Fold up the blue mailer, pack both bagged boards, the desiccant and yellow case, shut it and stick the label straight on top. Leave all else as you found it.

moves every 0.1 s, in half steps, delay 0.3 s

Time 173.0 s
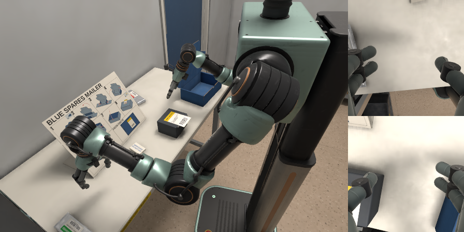C540 R481650483461591511526500596078t500452646i512547647m488547647e572636471 L417652358487598511564500577078t500549645i512453647m488453646e494627332

B502502502
hold
B501501502
hold
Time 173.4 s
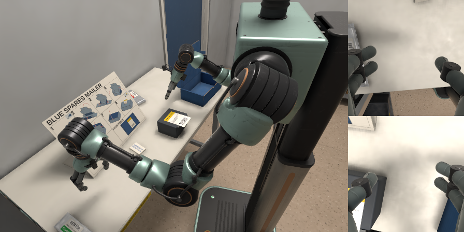C540 R479650482461591511526500597078t500452646i512547647m488547647e571636471 L416652356487598511563500577078t500549645i512453647m488453646e494627331

B501501501
hold
B501501501
B507506508
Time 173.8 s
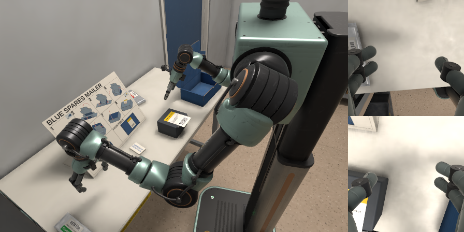C540 R478650481461591511525500597078t500452646i512547647m488547647e570636470 L415652355487598511563500578078t500549645i512453647m488453646e493627330

B518515520
L497502497500500500500 B528525532
B533529538
B530527535
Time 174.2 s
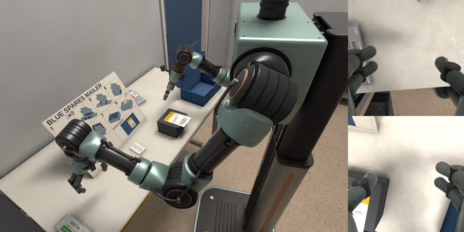C540 R473650477460591509522500597078t500452646i512547647m488547647e563636468 L414651349486598510561501579078t500549645i512453647m488453646e491627326

B522520525
B509508511
hold
L513488511
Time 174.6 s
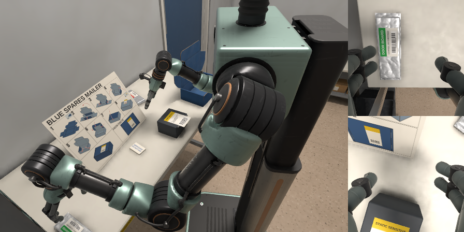C540 R448651459461592506513499599078t500452646i512547647m488547647e541636459 L401654326486599510553499585078t500549645i512453647m488453646e483627311

hold
hold
hold
hold
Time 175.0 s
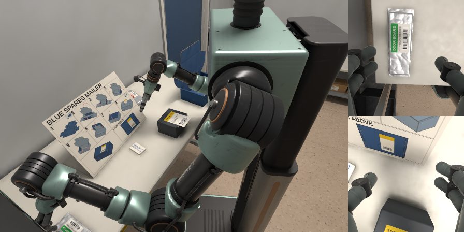C540 R449650459459591505512500599078t500452646i512547647m488547647e541636460 L404651326485598509552501585078t500549645i512453647m488453646e483627311

hold
hold
hold
R507506522496514494500 L501502498
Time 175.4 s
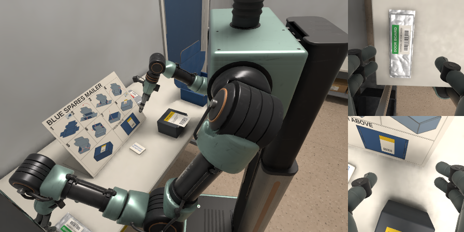C540 R447651458460592505512499599078t500452646i512547647m488547647e540636459 L402653324485598509552500585078t500549645i512453647m488453646e483627311

R514514541491528489500 L499506496
R517514550489532488500 L501508496
R520510553491532489500 L501506498
R522506554493534489500 L501506496
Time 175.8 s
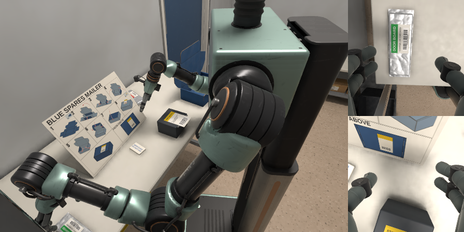C540 R449652462464593506522502597078t500452646i512547647m488547647e541633467 L402653324485598509552500585078t500549645i512453647m488453646e483627310

R521502551494534487500 L502506494
R516498554496534488500 L502508494
R507496559497534490500 L501506496
R495496572498536493500 L501506496
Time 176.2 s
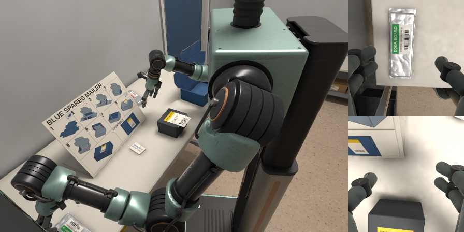C540 R453654473473596508544505590078t500452646i512547647m488547647e542624485 L402655324485598509552500585078t500549645i512453647m488453646e484628310

R481496582502534494500 L501506496
R464496587503530497500 L501506496
R451498589502524501500 L502506494
R441502586501516503500 L500508494
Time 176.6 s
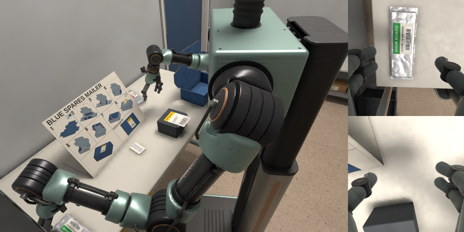C540 R453654490483598513568502573078t500452646i512547647m488547647e539615495 L402657323485598509552500585078t500549645i512453647m488453646e484628309

R437508580503510503500 L502508494
R433512572 L502506494
R427516566502498501500 L502506494
R423520554499494496500 L502506494
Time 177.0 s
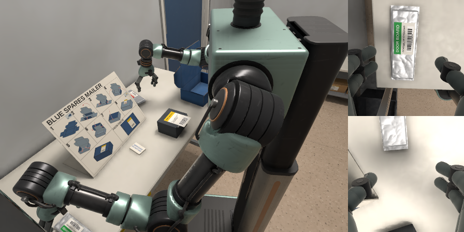C540 R440655509485598515578502563078t500452646i512547647m488547647e527615495 L402658322485598509552500585078t500549645i512453647m488453646e485628308

R426522538498490493500 L501506496
R444516521497490495500 L501504496
R477506505501494498500
hold
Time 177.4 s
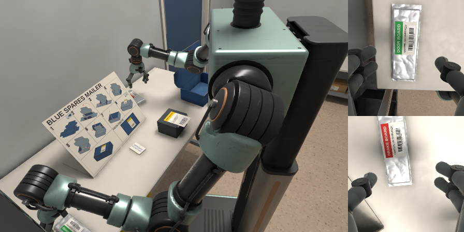C540 R426659521487598513577501564078t500452646i512547647m488547647e506613488 L402660321485598509552500585078t500549645i512453647m488453646e485628308

hold
hold
hold
hold
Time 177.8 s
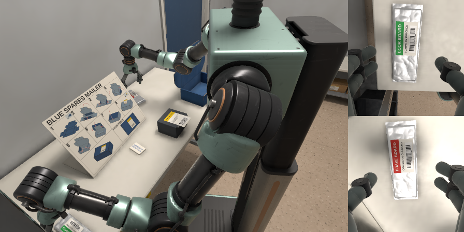C540 R421661523489599513574500567078t500452646i512547647m488547647e502612487 L402660321485598509552500585078t500549645i512453647m488453646e486628308

R497498495 L501500498
L501498498
R501498496
hold
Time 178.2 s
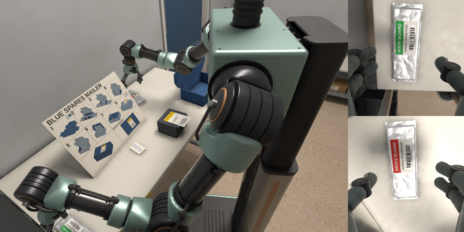C540 R421661523489599513574500567078t500452646i512547647m488547647e501612487 L402660321485598509552500585078t500549645i512453647m488453646e485628308

hold
R499536496t500501500i500499500m500499500 L500538500t500499500m500501500
R498572493t500504500i500498500m500497500 L500574500500498500500i500501500
R498582493t500501500i500500499m500500499 L502582501
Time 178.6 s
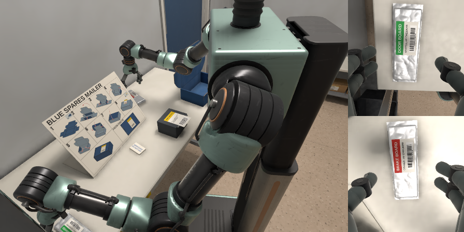C540 R420661523489599513574500567078t500452646i512547647m488547647e501612486 L401660321485598509552500585078t500549645i512453647m488453646e485628308

R497568495t500503500i500498500m500498500 L500568500t500499500
R501550498t500499500i500500501m500501500 L502552501
R501534498i500500501 L502536501
R503514499 L503516499
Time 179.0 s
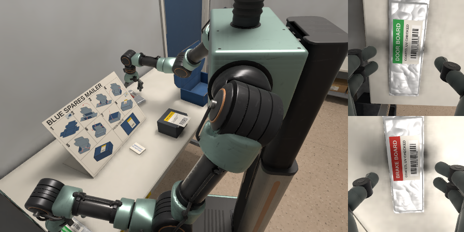C540 R419679522489599513574500567074t500454646i512546646m488546646e499614482 L401678321486599509552500586077t500548645i512454647m488453646e488630310

hold
Rm500500501
hold
Rt500503500i500497500m500495501 Lt500497500i500504500m500505500
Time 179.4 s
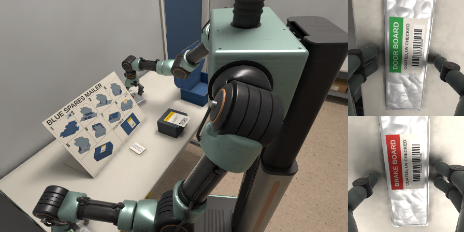C540 R419681522489598513574499567076t500453646i512546647m488546646e498615481 L401681321485598509552500586076t500547645i512454647m488454646e489630310

R503504499t500504499i500496499m500495500 Lt500496500i500505500
Rt500504500m500495500 Li500505500m500506500
Rt500505500i500496500m500495500 Lt500495500i500505500m500506500
Rt500505500i500495500m500494500 Lt500495500i500505500
Rt500505500i500495500 L500500500t500495500i500505500m500505501
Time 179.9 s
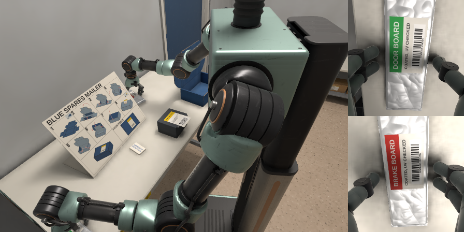C540 R420681522489598514574499567070t500456645i512543647m488545646e498615481 L401681321485598509552501586070t500544645i512458647m488456646e489630310

Rt500505500i500495500 Lt500495500i500505500m500505501
Rt500505500i500495500 Lt500495500i500505500m500505500
Rt500505500i500495500 Lt500495500i500505500m500505500
Rt500501500i500499500m500499501 Lt500501500i500501500m500505500
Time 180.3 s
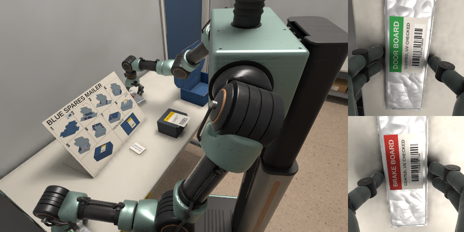C540 R420681522489598514574499567060t500463645i512537647m488544646e498615481 L401681321485599508552501586058t500538645i512464647m488460647e489630310

Rt500509498i500493499m500491500 Lt500501500m500505500
Rt500519495i500485497m500483499 Lm500505500
Rt500526492i500478495m500476497 Lm500505500
Ri500476494m500482498 Lm500505500
Rt500525492i500473493m500483498
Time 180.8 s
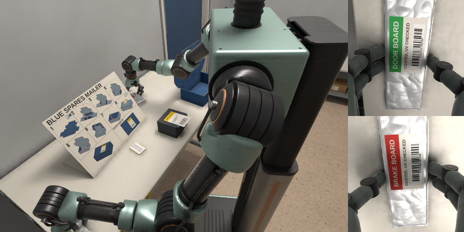C540 R420681522489598514574499567056t500466645i512536647m488543646e498615481 L401681321485599508552501586056t500537646i512465647m488463646e489630310

Lm500501500
Lt500490498i500508499m500507499
Lt500480495i500515497m500514497
Lt500473492i500521495m500521495
hold
Lt500474493i500522495m500522496
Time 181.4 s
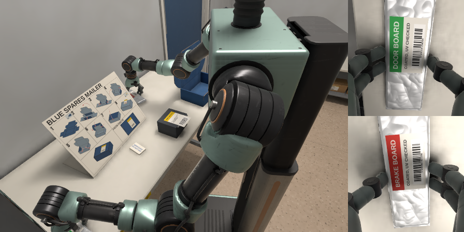C540 R420681522489598513574499567051t500469645i512536647m488537646e498615481 L401681321485599508552500586052t500535645i512466646m488466646e489630310

L502502501
R501504496
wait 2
R504474495 L502494501
R507442492497498501500 L502484501
R515412488499496502500 L501476498
R527400475499496502500 L503472499
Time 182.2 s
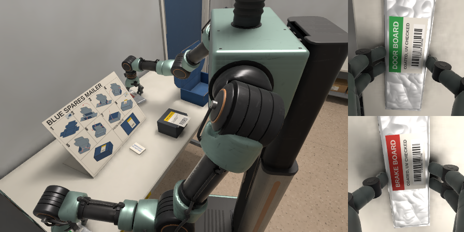C540 R420678521489599513574500567051t500468645i512536647m488537646e499615481 L401681322485599509552500586051t500535645i512467646m488467646e489630310

R542402464500494500500 L506466500
R553418455500490500500 L508464503501502503500
R564446442498488499500 L509462505
R576472431498486499500 L511462506502502501500
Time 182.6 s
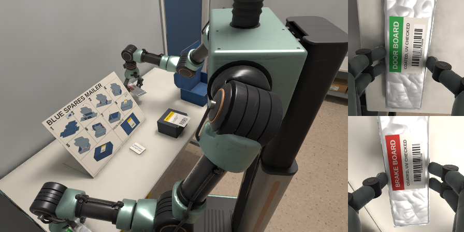C540 R425660516488598513572500570051t500468645i512536647m488537646e508616487 L402676322485599509552500586051t500535645i512467646m488467647e489630310

R581484428498486499500 L511462506503502503500
R582486426499486497500 L511462504503502503500
R583488425499486497500 L515462505501504503500
R580490426498484499500 L516464508501504503500
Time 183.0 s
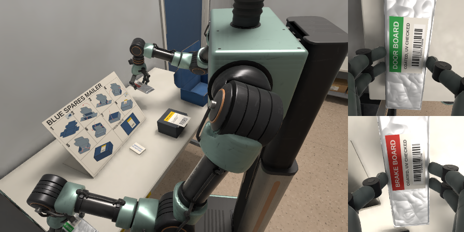C540 R440652502486598512564500576051t500468645i512536647m488537646e525617493 L403667323483598510553500585051t500535645i512467646m488467647e490630309

R572490430498476499500 L521468511503504503500
R565490433498470499500 L526472511503504503500
R549494443498466499500 L530476512503504503500
R529496457498464499500 L532480513503504503500
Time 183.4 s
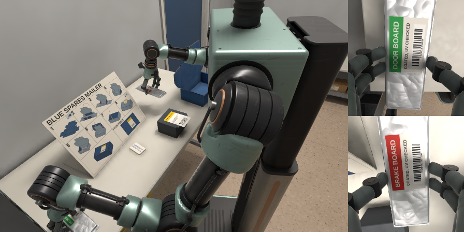C540 R458650484484598509550500586051t500468645i512536647m488537646e540612499 L407659325481597513556500583051t500535645i512467646m488467647e491631308

R518498466499462497500 L533486515503504503500
R512500472501462498500 L537490517503504503500
R508500475500462500500 L537492517503504503500
R509498473498462499500 L538492517503504503500
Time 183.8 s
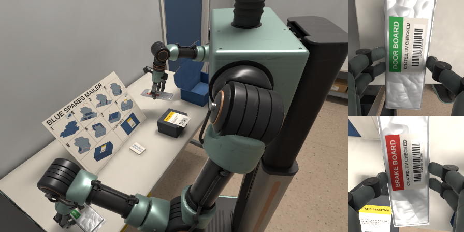C540 R464650475483598505528500596051t500468645i512536647m488537646e546609500 L413656328479597515558500582051t500535645i512467646m488467647e496633307

R508498475498464499500 L537494517501504503500
R506500475499464502500 L537494517501504503500
R506500475500462500500 L537494517503504503500
R508498475500462500500 L535494514503504503500
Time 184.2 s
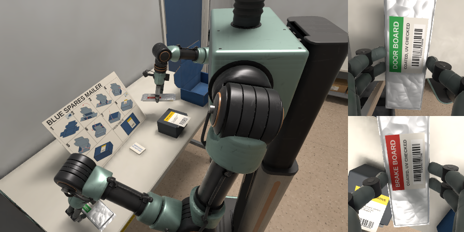C540 R465650469483599499496500600051t500468645i512536647m488537646e547612498 L422654333477596517561500580051t500535645i512467646m488467647e504635309

R507498473500464500500 L537494515503506503500
R507500473500464500500 L537494517503506503500
R506500475500462500500 L537494517503504503500
R508500475500462500500 L537492517503504503500
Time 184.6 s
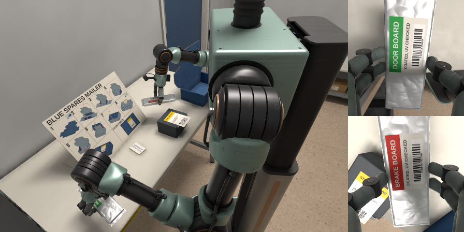C540 R466650463484598494468501595051t500468645i512536647m488537646e547616494 L430653336475595520564500577051t500535645i512467646m488467647e511637311

R506498475499464502500 L537492515503504503500
R506498477500466500500 L535494514503504503500
R505498485500478500500 L522496510
hold
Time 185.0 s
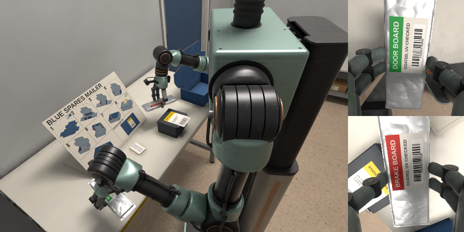C540 R468651458486598490443500582051t500468645i512536647m488537646e547621488 L438652340473594523566500575051t500535645i512467646m488467647e519638314

hold
hold
hold
hold
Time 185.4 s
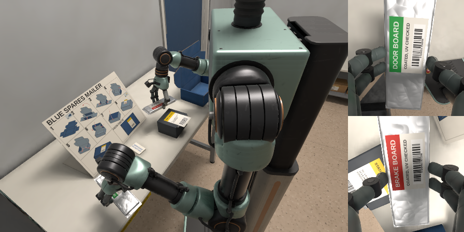C540 R468651457486598489438500578051t500468645i512536647m488537646e546623485 L439652341473593524566500575051t500535645i512467646m488467647e522639316

L505498497
R504496499
hold
hold
hold
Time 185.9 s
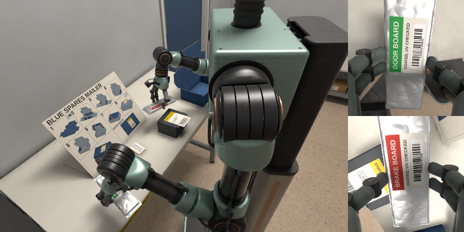C540 R468650457486598489438500578051t500468645i512536647m488537646e546623486 L440652341473593524566500575051t500535645i512467646m488467647e522639316

B497500497
Lm500522494 B486499488
R504498499 B471498476
B458497465
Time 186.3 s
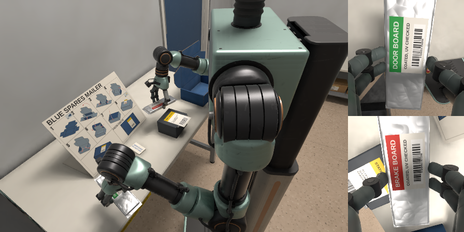C540 R469651457487598489439501579051t500468645i512536647m488537646e547623486 L440652341474593524567500574051t500535645i512467646m488467647e522639316

L515492501 B447497455
B443497452
B444497452
B448497455
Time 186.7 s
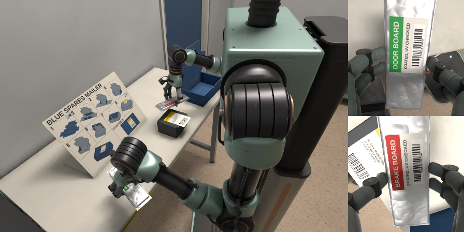C540 R494651464485598490446500584051t500468645i512536647m488537646e576622485 L454652351476593527574500568051t500535645i512467646m488467646e534639317

B456498462
B468498472
B483499485
Rt500524493i500473493m500483497 B495499493
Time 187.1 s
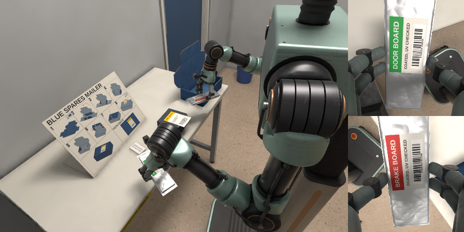C540 R530651468484598492458500591051t500468645i512536647m488537646e612623477 L474651362479593529582500557051t500535645i512467646m488467646e548639318

R489502501501500498500 B500497490
B499493480
B497489469
B495486459
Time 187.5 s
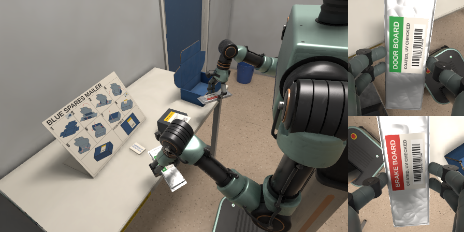C540 R537651470484598493463500593051t500468645i512536647m488537646e620623475 L477652366481593531585500553051t500535645i512467646m488467646e550639319

B493483450
B492480441
R502498501 B491478435
B491477429
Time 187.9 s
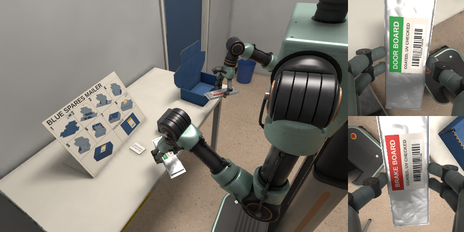C540 R554650479483598495473500596051t500468645i512536647m488537646e637623475 L482652384484593533590500543051t500535645i512467646m488467646e549639329

B490476425
B490475422
B490474422
B490475423
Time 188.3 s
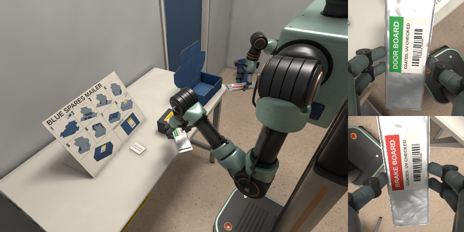C540 R585651493483598499494500600051t500468645i512536647m488537646e666623471 L495652414492593535597500523051t500535645i512467646m488467646e548639346

B489475424
B490477430
B492479435
B493480439
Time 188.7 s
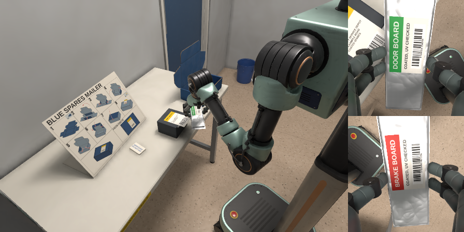C540 R623651499483598503518500598051t500468645i512536647m488537646e696623459 L517652444500593536600500499051t500535645i512467646m488467646e553639365

B494483448
B494486457
B496489467
B497492477
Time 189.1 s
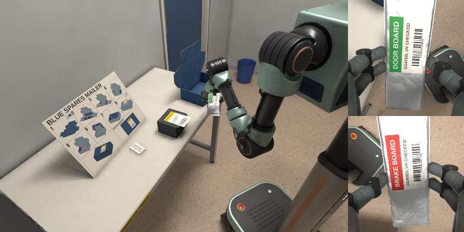C540 R656651497483598506537500593051t500468645i512536647m488537646e718623445 L541652465507593535598500479051t500535645i512467646m488467646e559639379

B499496488
hold
hold
hold
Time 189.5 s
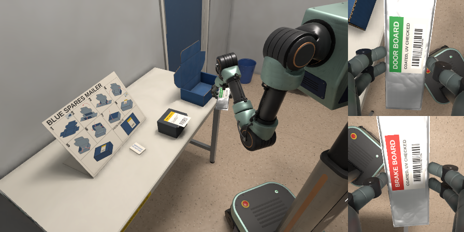C540 R665651495484598507543500590051t500468645i512536647m488537646e725623438 L549651469509593535597500474051t500535645i512467646m488467646e562639384

hold
hold
hold
hold
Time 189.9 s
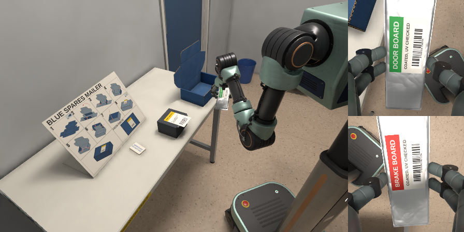C540 R665651495484598507543500590051t500468645i512536647m488537646e725623438 L548652469510593535596500474051t500535645i512467646m488467646e562639384

hold
R503498505500492500500 L492498544495510503500
R509496511500486500500 L484498590490518505500
R511498518500482500500 L484496611488522504500
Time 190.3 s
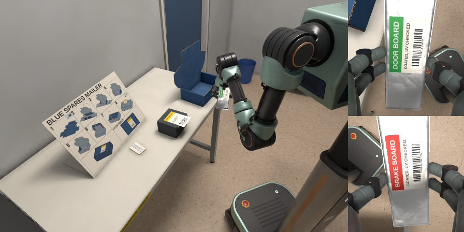C540 R665651495484598507543500590051t500468645i512536647m488537646e725623438 L548652469509593535597500474051t500535645i512467646m488467646e562639384

R509498518500482500500 L482498608490522505500
R508496513500482500500 L482498602490522505500
R509496510502482501500 L481496599489522507500
R509496511502482501500 L477496600492522506500
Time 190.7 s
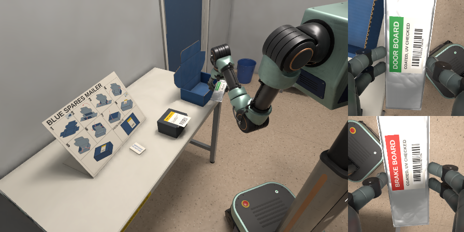C540 R667650499483598505530501595051t500468645i512536647m488536646e728620442 L544652494511596524590500457051t500535645i512467646m488467646e562634411

R508498513500482500500 L468502595492518506500
R508498513500482500500 L446514583494510504500
R508496513500482500500 L431526567499504502500
R508494513500482500500 L433542547
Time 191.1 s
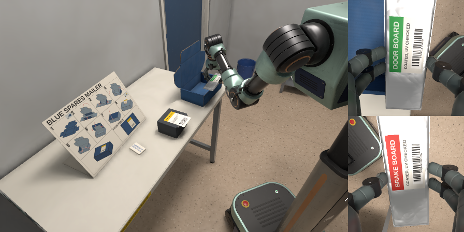C540 R669650502482598503516500599051t500468645i512536647m488536646e730617445 L539653516510599514583499444051t500535645i512467646m488467646e557622434

R509496511501482498500 L450554529
R511496512503482499500 L473566512
R510496514502484501500 L489572502
R510498514500482500500 L497574497502500501500
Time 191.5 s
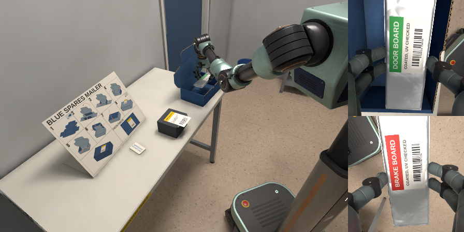C540 R671650506483599500502500600051t500468645i512536647m488536646e731616448 L527663526510599513582499443051t500535645i512467646m488467646e548611443

R508498513500482500500 L497564497
R508496513500484500500 L497546497
R509496511500484500500 L499528497
R504496506500490500500
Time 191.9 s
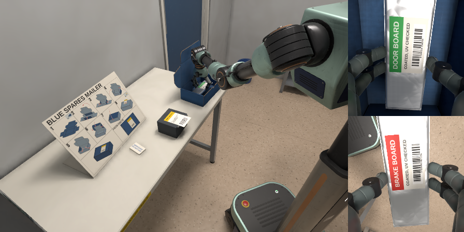C540 R673650510482598498489500599051t500468645i512536647m488536646e730615450 L526678526510599513582499443051t500535645i512467646m488467646e546610443

L501500496
hold
hold
Lt500486498i500511498m500511498
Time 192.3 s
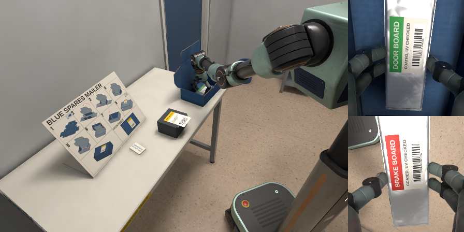C540 R674650511483598497483500599051t500468645i512536647m488536646e730615452 L526681526510599514582500443051t500535645i512467646m488467646e546610444

Lt500499500i500501500m500501500
Lt500501500i500498500m500499500
Lt500502500i500497500m500497500
L499500497t500503500i500496500m500496500
Lt500506500i500493500m500492501
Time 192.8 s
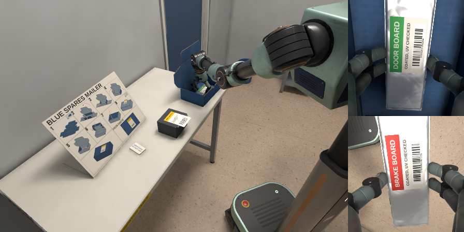C540 R674650511483598497483500599051t500468645i512536647m488536646e730615452 L526681526510599514582500443053t500537645i512466647m488467646e546610444

Lm500490501
Lt500503500m500489501
Lm500490501
Lm500492500
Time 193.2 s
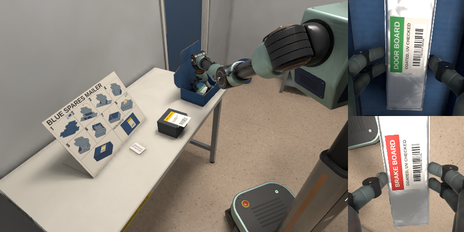C540 R674650511483598497483500599051t500468645i512536647m488536646e730615452 L526681526510599514582500443064t500543645i512460647m488463646e546610444

Lm500493500
hold
L499492497
L499476497m500497501
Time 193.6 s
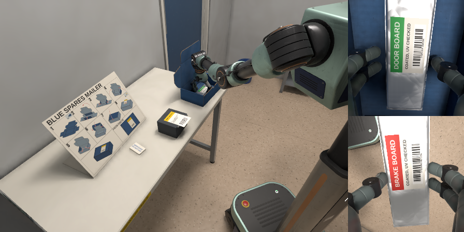C540 R674650511483598497483500599051t500468645i512536647m488536646e730615452 L526681526510599514582500443069t500543645i512458647m488456646e546610444

L499454497m500502500
L499436496m500505500
L499426496
L499422497m500503500
